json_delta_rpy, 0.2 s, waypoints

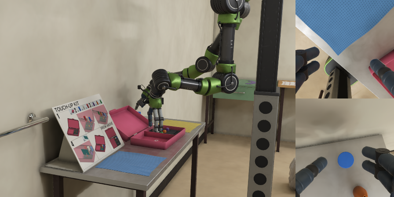R 709 -299 947, 55 -19 -81, -13 -98 14, 52, tips 0 -35 145, 12 34 147, -12 34 146. L 362 404 1008, 0 0 -100, 64 -77 0, 76, tips 0 47 146, 12 -46 147, -12 -46 147. Base. Camera -153 1942 1418, 33 -93 -17, -94 -34 2

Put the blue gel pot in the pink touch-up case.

{"right": {"position": {"x": 3.6, "y": -5.8, "z": -0.3}, "rotation": {"roll": -1.3, "pitch": -1.2, "yaw": 1.1}, "thumb": {"thumb_x": 0.0, "thumb_y": -0.2, "thumb_z": 0.2}, "index": {"index_x": 0.0, "index_y": -0.1, "index_z": 0.0}, "middle": {"middle_x": 0.0, "middle_y": 1.1, "middle_z": -0.1}}, "left": {"position": {"x": -0.1, "y": -0.1, "z": 0.0}, "rotation": {"roll": 0.0, "pitch": -0.1, "yaw": 0.0}, "grip": 0.61, "thumb": {"thumb_x": 0.0, "thumb_y": 0.3, "thumb_z": 0.0}, "index": {"index_x": 0.0, "index_y": -0.4, "index_z": 0.0}, "middle": {"middle_x": 0.0, "middle_y": -0.4, "middle_z": 0.0}}}
